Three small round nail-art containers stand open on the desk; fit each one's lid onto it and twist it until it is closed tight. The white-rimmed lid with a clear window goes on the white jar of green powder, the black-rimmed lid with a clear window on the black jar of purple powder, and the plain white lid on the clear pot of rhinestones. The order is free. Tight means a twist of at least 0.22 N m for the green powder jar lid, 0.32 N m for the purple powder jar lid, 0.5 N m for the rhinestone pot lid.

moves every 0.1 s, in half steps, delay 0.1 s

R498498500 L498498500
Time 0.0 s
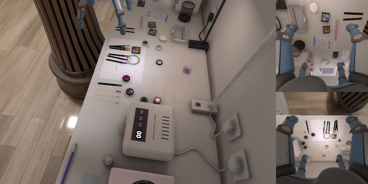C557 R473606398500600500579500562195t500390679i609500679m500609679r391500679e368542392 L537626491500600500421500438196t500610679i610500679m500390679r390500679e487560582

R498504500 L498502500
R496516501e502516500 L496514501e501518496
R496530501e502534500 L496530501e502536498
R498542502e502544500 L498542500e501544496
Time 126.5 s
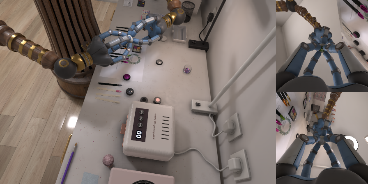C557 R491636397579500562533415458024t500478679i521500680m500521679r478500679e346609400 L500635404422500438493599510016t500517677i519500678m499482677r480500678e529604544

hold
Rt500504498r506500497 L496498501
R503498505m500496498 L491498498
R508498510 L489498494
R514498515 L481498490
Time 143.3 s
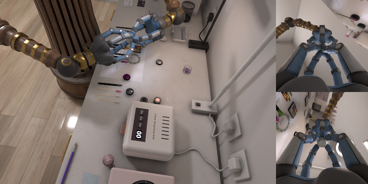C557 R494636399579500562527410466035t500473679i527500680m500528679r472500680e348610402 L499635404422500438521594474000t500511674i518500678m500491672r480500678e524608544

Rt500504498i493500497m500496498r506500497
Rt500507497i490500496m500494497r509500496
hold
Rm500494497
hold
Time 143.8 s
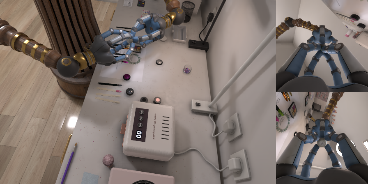C557 R494636399579500562527410466034t500474679i526500679m500527679r473500679e348610402 L499635404422500438521594474000t500511674i518500678m500491672r480500678e524608544

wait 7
Lt500503501i491500495m500498501r510500494
Lt500510503i501500498m500489504r501500498
Lt500518505i511500501m500480506r491500500
Lt500517504i514500501m500480505r489500501
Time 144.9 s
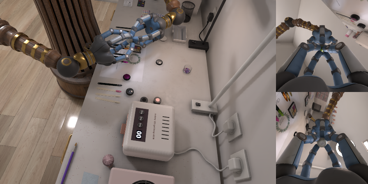C557 R494636399579500562527410466033t500474679i526500679m500527678r473500679e348610402 L499635404422500438521594474013t500518676i518500677m500486674r479500677e524608544

Li513500502m500486503r489500502
Li506500501
hold
hold
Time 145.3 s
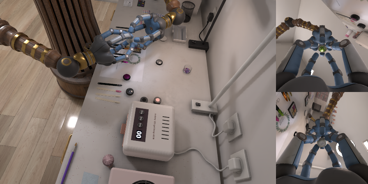C557 R494636399579500562527410466033t500474679i526500679m500527678r473500679e348610402 L499635404422500438521594474044t500532679i532500679m500468679r468500679e524608544

hold
hold
L501498504
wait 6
L496500499
L493500497
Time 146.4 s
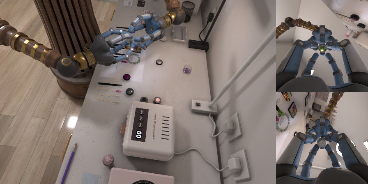C557 R494636399579500562527410466033t500474679i526500679m500527678r473500679e348610402 L500635404422500438521594474044t500532679i532500679m500468679r468500679e524608544

L491500496
L489498494
L490498494
L493498497
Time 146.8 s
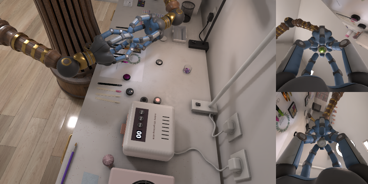C557 R494636399579500562527410466033t500474679i526500679m500527678r473500679e348610402 L498636403422500438521594474044t500532679i532500679m500468679r468500679e523609543

hold
L496500501
hold
hold
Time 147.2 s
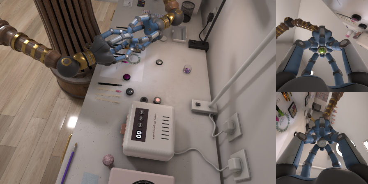C557 R494636399579500562527410466033t500474679i526500679m500527678r473500679e348610402 L497636402422500438521594474044t500532679i532500679m500468679r468500679e523609543

Lt500497500i498500500m500502500r503500500
Ri491499496m499494497r508499496 Lt500495500i495500500m500504500r505500500
Lt500495500m500504500r505500500
Lt500495500i495500500m500505500r506500500
Lt500496500i495500500m500505500r505500500
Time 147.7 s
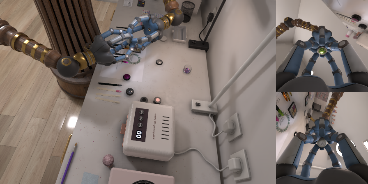C557 R494636399579500562527410466033t500474679i526500679m500527678r473500679e348610402 L497636402422500438521594474037t500527679i528500679m500471679r472500679e523609543

Lt500499500i499500500m500502500r502500499
Lt500497498i496500498m500504498r506500497
hold
hold
